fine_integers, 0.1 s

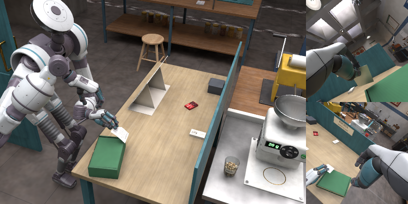R 563 -356 1244, -2 9 -100, 97 25 0, 45, tips 22 25 154, 30 91 155, 6 91 155. L 581 -180 950, 87 -1 -50, -50 1 -87, 0, tips 22 -48 153, 30 -66 154, 6 -63 154. Base. Camera 1251 -1351 2135, -28 75 -60, 93 37 3
56340,-35628,124446,-18754,-24234,-907,4522,2157,2516,15351,2980,9106,15469,602,9051,15472,58098,-17978,94975,-15702,15971,-9235,0,2183,-4790,15301,2972,-6558,15448,596,-6299,15435,0,0,0

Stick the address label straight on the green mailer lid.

56282,-35624,124474,-18771,-24212,-929,4499,2105,2487,15342,2978,9110,15467,605,9068,15478,58052,-17975,95003,-15707,15978,-9215,0,2152,-5146,15202,2963,-6339,15370,609,-6149,15364,-73,-3223,29
